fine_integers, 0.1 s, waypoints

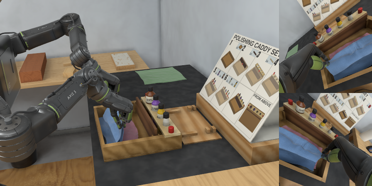R 486 -233 101, 0 5 -100, 100 3 1, 0, tips 16 39 126, 18 52 126, 6 45 62, -10 43 56, -22 42 51. L 478 -19 104, 1 -5 -100, -100 -5 -1, 0, tips 15 -38 125, 16 -53 126, 6 -45 63, -10 -43 56, -22 -42 51. Base. Camera 386 -1121 591, 17 91 -39, 98 -20 -5
48610,-23350,10062,-21630,-22300,-647,0,1576,3896,12557,1786,5235,12591,624,4519,6243,-1009,4283,5593,-2189,4191,5105,47757,-1931,10381,22510,-21490,747,0,1480,-3829,12528,1635,-5265,12595,611,-4471,6302,-993,-4312,5590,-2204,-4202,5069,0,0,0

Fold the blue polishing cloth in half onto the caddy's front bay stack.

47913,-23384,11266,-21598,-22269,-598,0,1649,5397,12056,1905,3876,12148,627,4494,6261,-1020,4306,5558,-2128,4118,5135,47002,-1822,11524,22423,-21387,878,0,1584,-5310,12050,1850,-3887,12100,612,-4479,6303,-1023,-4266,5559,-2168,-4202,5060,7,19,1
